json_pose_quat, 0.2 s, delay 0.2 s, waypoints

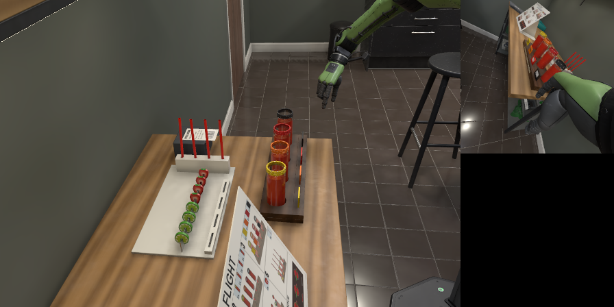R 200 -631 944, 9 1 -100, 88 46 8, 43, tips 14 9 127, 19 88 128, 5 47 102, -10 40 66. Base. Camera 1022 538 1644, -29 -79 -55, -92 38 -6
{"arm": {"position": [0.200, -0.631, 0.944], "rotation": [0.036, 0.517, 0.855, 0.027], "gripper": 0.043, "thumb": [0.014, 0.009, 0.127], "index": [0.019, 0.088, 0.128], "middle": [0.005, 0.047, 0.102], "ring": [-0.010, 0.040, 0.066]}, "base": [0.000, 0.000, 0.000]}

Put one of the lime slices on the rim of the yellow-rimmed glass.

{"arm": {"position": [0.200, -0.632, 0.943], "rotation": [0.036, 0.517, 0.855, 0.028], "gripper": 0.069, "thumb": [0.016, -0.012, 0.123], "index": [0.016, 0.106, 0.123], "middle": [0.006, 0.043, 0.075]}}
